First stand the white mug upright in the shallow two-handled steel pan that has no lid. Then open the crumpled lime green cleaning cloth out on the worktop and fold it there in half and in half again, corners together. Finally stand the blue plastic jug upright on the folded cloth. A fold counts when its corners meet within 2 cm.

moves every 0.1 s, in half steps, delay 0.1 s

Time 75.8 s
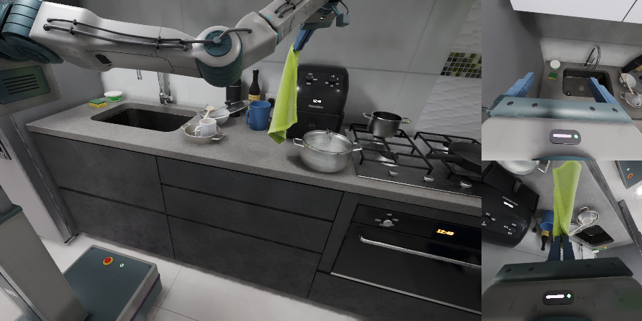C532 R548520448477582552415508449005e492520383 L264465527522558579596500473110e197447412

hold
hold
hold
hold
hold
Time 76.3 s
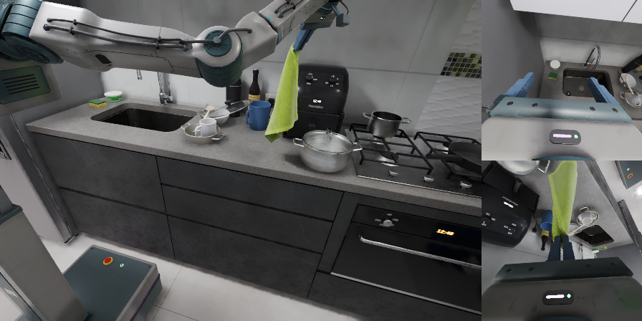C532 R548520448477582552415508449005e492520383 L264465527522558579596500473110e197447412

hold
hold
hold
hold
hold
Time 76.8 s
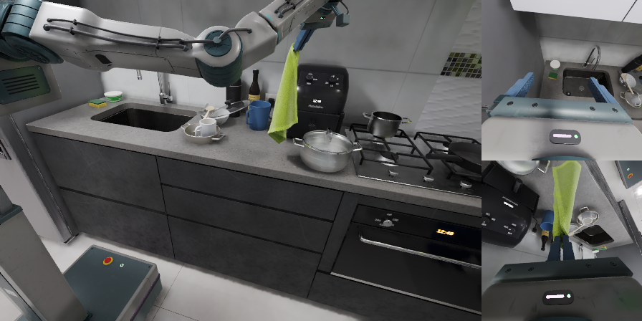C532 R548520448477582552415508449005e492520383 L264465527522558579596500473110e197447412

hold
hold
hold
hold
hold
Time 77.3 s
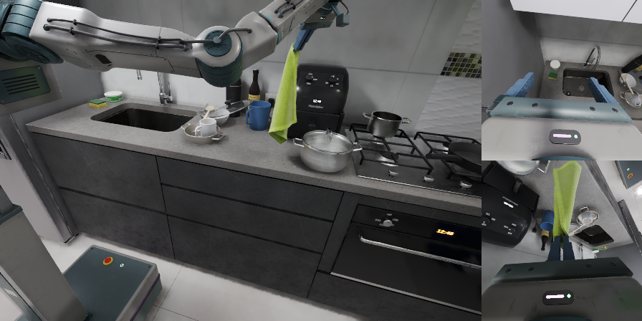C532 R548520448477582552415508449005e492520383 L264465527522558579596500473110e197447412

hold
hold
hold
hold
hold
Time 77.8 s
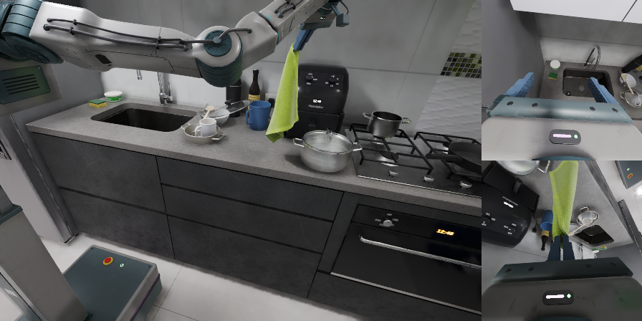C532 R548520448477582552415508449005e492520383 L264465527522558579596500473110e197447412

hold
hold
hold
hold
hold
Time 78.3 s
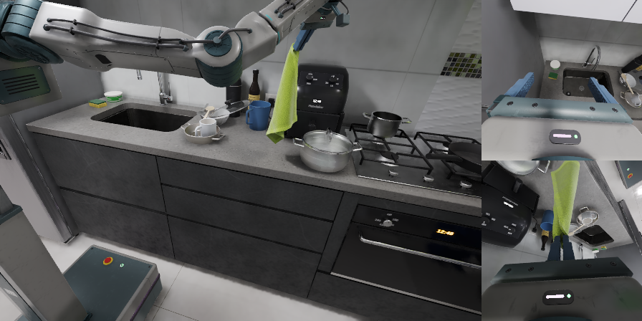C532 R548520448477582552415508449005e492520383 L264465527522558579596500473110e197447412

hold
hold
hold
hold
hold
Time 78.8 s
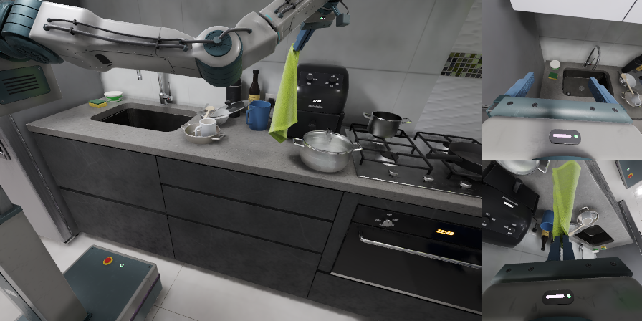C532 R548520448477582552415508449005e492520383 L264465527522558579596500473110e197447412

hold
hold
hold
hold
hold
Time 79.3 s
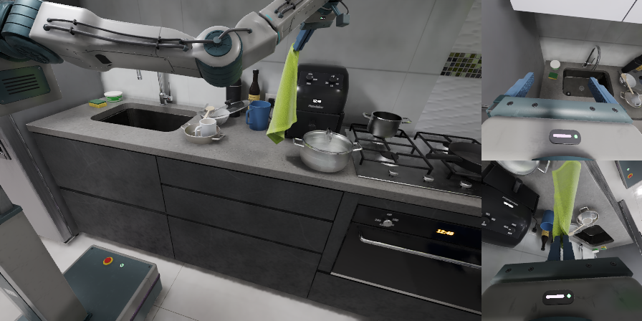C532 R548520448477582552415508449005e492520383 L264465527522558579596500473110e197447412

hold
hold
hold
hold
hold
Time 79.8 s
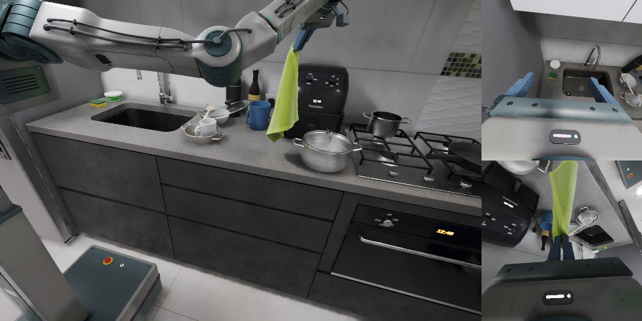C532 R548520448477582552415508449005e492520383 L264465527522558579596500473110e197447412

hold
hold
hold
hold
hold
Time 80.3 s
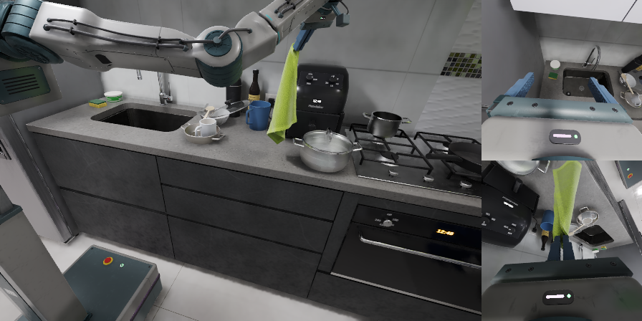C532 R548520448477582552415508449005e492520383 L264465527522558579596500473110e197447412

hold
hold
hold
R497508499500502504500
R496522500500504512500
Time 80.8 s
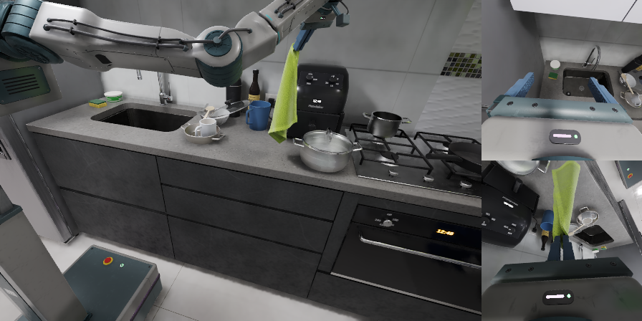C532 R548520448477582552415508449005e492520383 L264465527522558579596500473110e197447412

R496536500502506518500
R496544500502506522500
R497548502503506524500
R493550504503504524500
R486560516503502524500
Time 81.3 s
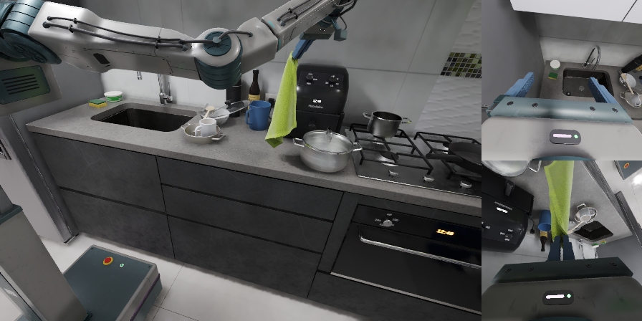C532 R548528449468578554413498452005e492522382 L264465526522558579596500473110e197447412

R477572528502500522500
R466582547502496518500
R457588560501492513500
R451590568500488512500
R447590573499486510500
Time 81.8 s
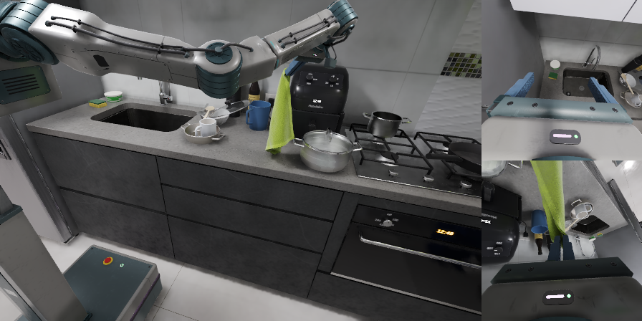C532 R544542455458573554414488450005e491527384 L264465526522558579596500473110e197447412

R448592575499486510500
R446590576500488507500
R446590576500488507500
R445590574500488507500
R447590573500488507500
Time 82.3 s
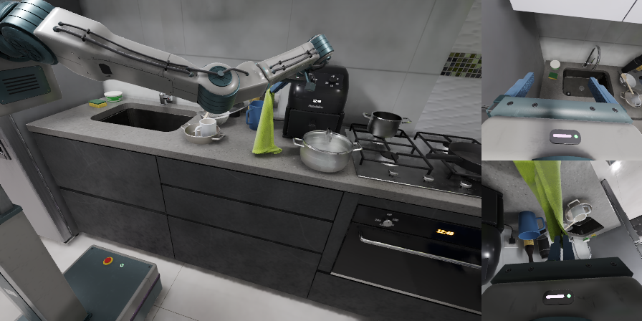C532 R535560470449570550420482443005e489540394 L264465527522558579596500473110e197447412

R447590573499490506500
R449588574497494499500
R449588574497498495500
R452586570497502488500
R451586568498506485500
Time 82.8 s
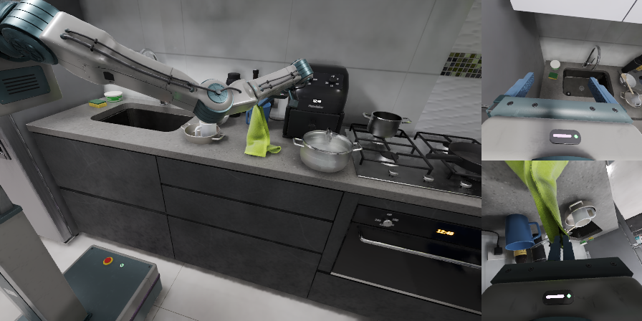C532 R525579485444569546424479439005e484552405 L264465527522558579596500473110e197447412

R451584566496508482500
R451584566497508480500
R452584567497508480500
R452586567497508480500
R453584569496508479500
